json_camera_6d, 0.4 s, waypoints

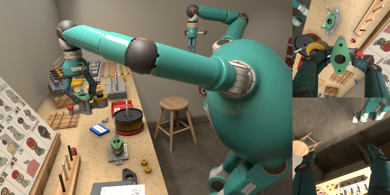R 275 -265 1405, 7 93 37, -26 38 -89, 126, tips 0 -75 146, 12 74 147, -12 74 147. L -232 1 858, 9 92 39, -81 30 -51, 30, tips 0 24 144, 12 -24 146, -12 -24 146. Base. Camera 1374, -6 -93 -37
{"right": {"position": [0.275, -0.265, 1.405], "rotation": [0.962, 0.041, -0.269, -0.264, 0.377, -0.888], "gripper": 0.126, "thumb": [0.000, -0.075, 0.146], "index": [0.012, 0.074, 0.147], "middle": [-0.012, 0.074, 0.147]}, "left": {"position": [-0.232, 0.001, 0.858], "rotation": [0.584, 0.270, -0.765, -0.807, 0.297, -0.511], "gripper": 0.030, "thumb": [0.000, 0.024, 0.144], "index": [0.012, -0.024, 0.146], "middle": [-0.012, -0.024, 0.146]}, "base": [0.000, 0.000, 0.000]}

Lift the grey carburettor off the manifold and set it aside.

{"right": {"position": [0.275, -0.265, 1.405], "rotation": [0.962, 0.041, -0.269, -0.264, 0.374, -0.889], "gripper": 0.126, "thumb": [0.000, -0.075, 0.146], "index": [0.012, 0.074, 0.147], "middle": [-0.012, 0.074, 0.147]}, "left": {"position": [-0.290, 0.034, 0.892], "rotation": [0.784, 0.189, -0.591, -0.615, 0.359, -0.702], "gripper": 0.015, "thumb": [0.000, 0.004, 0.137], "index": [0.012, -0.008, 0.141], "middle": [-0.012, -0.006, 0.140]}, "base": [0.000, 0.000, 0.000]}
